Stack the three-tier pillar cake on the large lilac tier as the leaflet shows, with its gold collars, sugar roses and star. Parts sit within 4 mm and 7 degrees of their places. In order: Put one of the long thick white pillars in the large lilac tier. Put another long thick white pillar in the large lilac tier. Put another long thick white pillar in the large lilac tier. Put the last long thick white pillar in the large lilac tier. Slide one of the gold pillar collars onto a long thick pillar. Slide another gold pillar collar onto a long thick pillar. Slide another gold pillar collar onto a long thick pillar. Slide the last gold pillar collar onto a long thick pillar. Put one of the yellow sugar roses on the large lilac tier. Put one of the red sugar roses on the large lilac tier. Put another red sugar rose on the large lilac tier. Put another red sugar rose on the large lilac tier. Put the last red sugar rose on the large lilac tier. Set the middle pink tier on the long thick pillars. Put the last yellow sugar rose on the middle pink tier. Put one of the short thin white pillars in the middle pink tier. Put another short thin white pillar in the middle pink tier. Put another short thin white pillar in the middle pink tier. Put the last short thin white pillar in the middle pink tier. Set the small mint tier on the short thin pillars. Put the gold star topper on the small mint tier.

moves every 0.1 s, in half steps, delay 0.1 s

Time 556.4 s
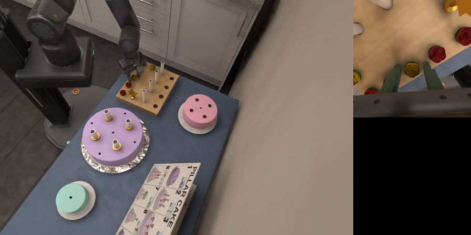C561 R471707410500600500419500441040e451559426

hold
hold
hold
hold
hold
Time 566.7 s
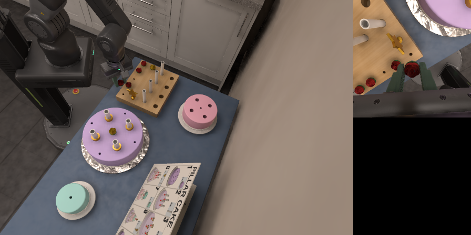C561 R460684384500600500419500441026e423546415

R490426432
R489442418
R487460409
R485474403498500500500
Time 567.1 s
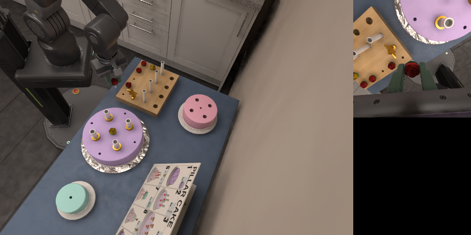C561 R458667370500600501419501441026e411543415

R486486398
R486494398
R486500396
R486502396
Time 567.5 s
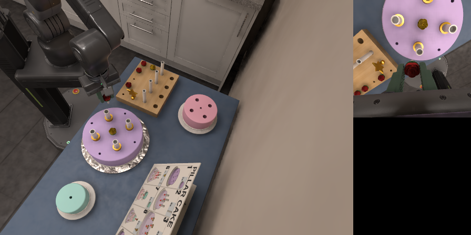C561 R455663348500600501419501441026e414545406

R486502398
R485506401
R486524407
R489544416
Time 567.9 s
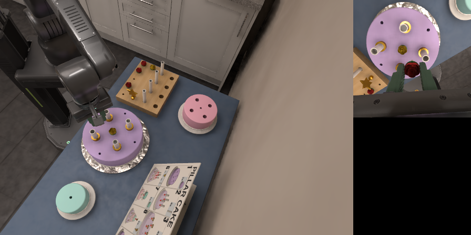C561 R452664326500600501419500441026e419550392

R492564438
R493576463
R496564482
R499542496
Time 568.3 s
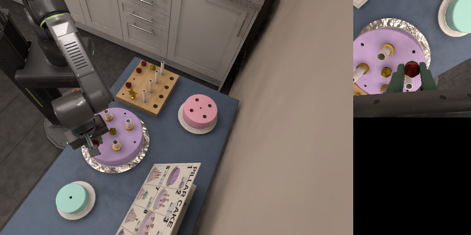C561 R450677311500600501419500441026e424559377

R500518502
hold
R499500502
hold
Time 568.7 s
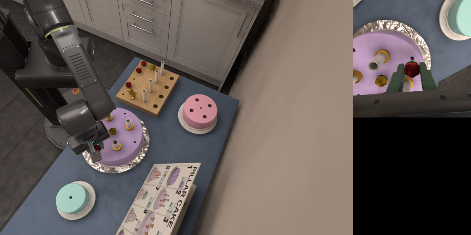C561 R450683310500600500419500441026e426561375

hold
hold
R500498502
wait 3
R499506502
R499516502
R500522502
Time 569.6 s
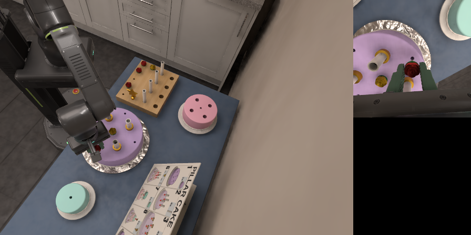C561 R450683310500600500419500441026e426561374

R500524502
R500526502
R499526502
R499522502
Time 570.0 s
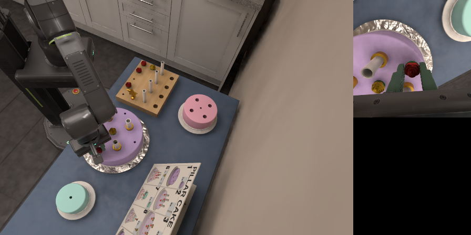C561 R450689311500600500419500441026e428564372

R499516502
R500510502
hold
hold
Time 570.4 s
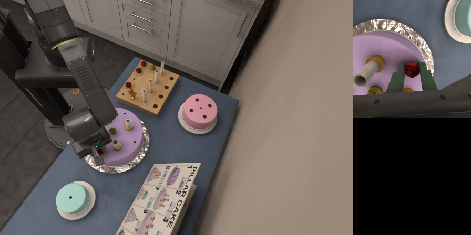C561 R450693311500600500419500441026e430566370

R499498502
R499498502500500500514
hold
hold
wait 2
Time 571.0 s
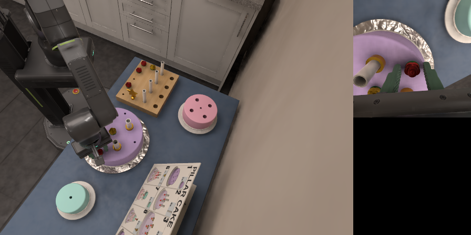C561 R450693311500600500419500441040e430566370

hold
R500482500
R499462502
R501434514
R505418530
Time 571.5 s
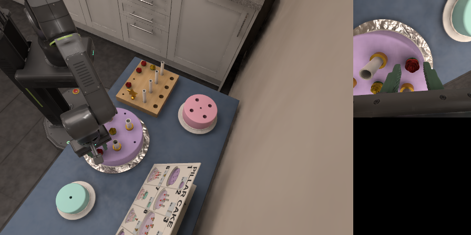C561 R450687311500600500419500441040e428564372

R510432561
R513460591
R516482605
R517494609
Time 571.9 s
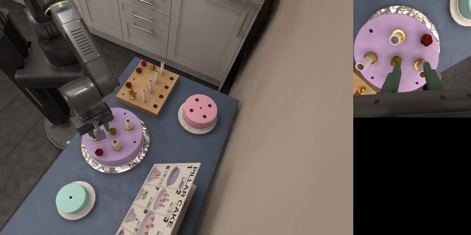C561 R453675326500600500419500441040e424554386

R517500609
R519500608
R520500610
R518500611
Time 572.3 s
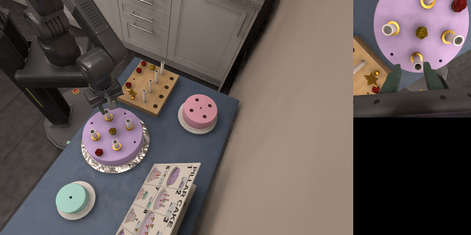C561 R457675350500600499419499441040e421549400

R517500609
R517500609
R517502609
R517510609
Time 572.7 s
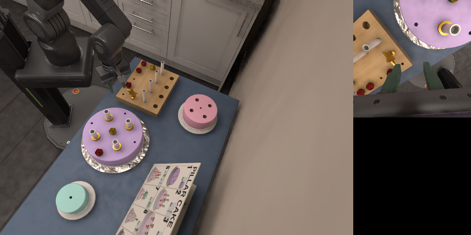C561 R461675374500600499419499441040e418545412

R518530601
R517552589
R513574565
R508586541
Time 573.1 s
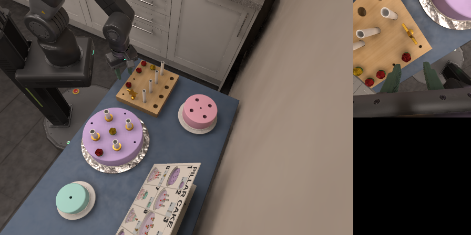C561 R465684394500600499419499441040e422546420

R503572522
R500548508
R500522502
R500506500
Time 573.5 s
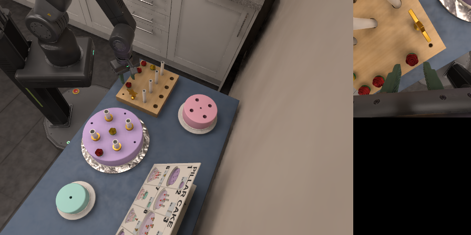C561 R465697398500600500419500441040e438552419

hold
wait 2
R500508500
R500518500
R500530500
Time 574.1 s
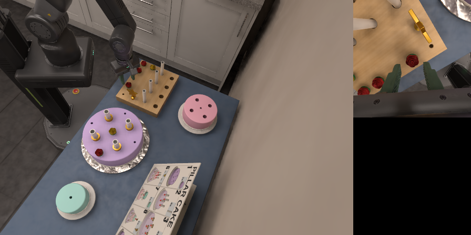C561 R466698398500600500419500441040e440553419

R498538500
R500532500
R500522500
R498510500
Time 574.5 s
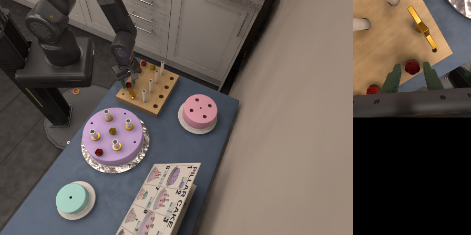C561 R466706398500600500419500441040e449558418

hold
hold
R498498500500500500482
hold
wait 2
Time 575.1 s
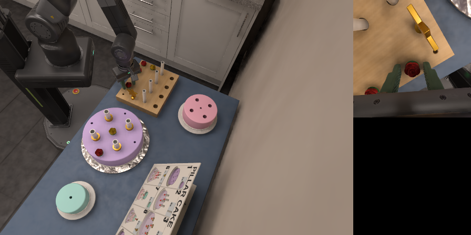C561 R466707398500600500419500441040e450559417

hold
hold
hold
R498500500500500500494
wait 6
R498486500
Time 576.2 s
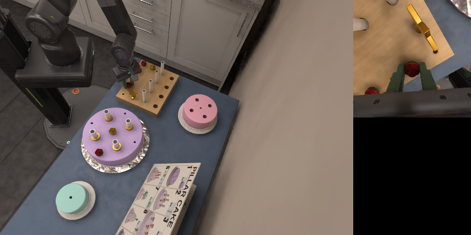C561 R466707398500600500419500441026e450559417

R498466500
R500436498
R501412494
R503400485
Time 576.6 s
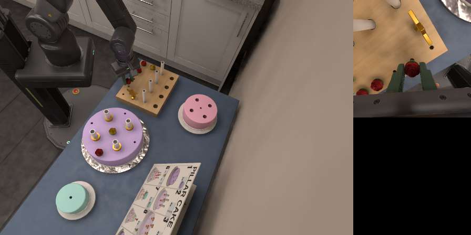C561 R466697398500600500419500441026e441554418

R504402472
R509412451
R513424431
R517444416
